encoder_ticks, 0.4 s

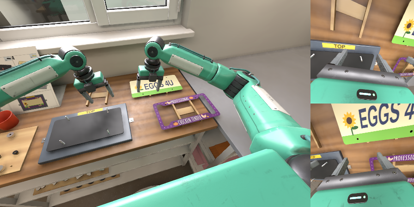R joints 72 33 -64 98 82 -98 62, 603 -121 93, 0 17 -99, -2 -98 -17, 92. L joints 85 34 -83 96 91 -87 61, 607 107 93, -1 -17 -99, -2 -99 17, 92. Torso joints 513. Base. Head -16 48. Camera 131 -22 522, 64 -19 -75, -28 -96 0
2871,2424,1315,3162,2977,929,2750,92,3020,2436,1109,3143,3088,1061,2740,92,513,0,0,2048,1865,2595

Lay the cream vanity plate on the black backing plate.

2875,2490,1335,3072,2989,930,2606,92,3035,2278,1097,2971,3082,1068,2718,92,512,0,0,2048,1864,2595
